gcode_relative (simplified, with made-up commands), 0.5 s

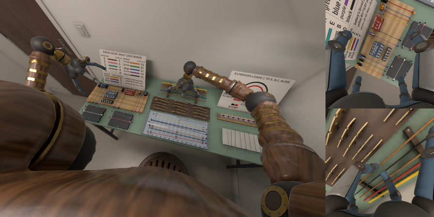R 706 -3 874, 0 0 -100, 100 2 0, 12, tips 0 -16 178, 146 0 158, 0 16 178, -146 0 158. L 520 633 1063, 21 -27 -94, -37 -91 18, 195, tips 0 110 179, 110 0 179, 0 -110 179, -110 0 179. Base. Camera 101 21 1634, 48 13 -87, 25 -97 0

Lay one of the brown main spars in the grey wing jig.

T1 G91 G1 X0.0 Y0.0 Z0.0 A0.0 B0.0 C0.0 S0.0
T1 M100 (thumb) 0.0 4.5 -2.4
T1 M100 (index) -3.7 0.0 2.4
T1 M100 (middle) 0.0 -6.0 -3.4
T1 M100 (ring) 3.7 0.0 2.4
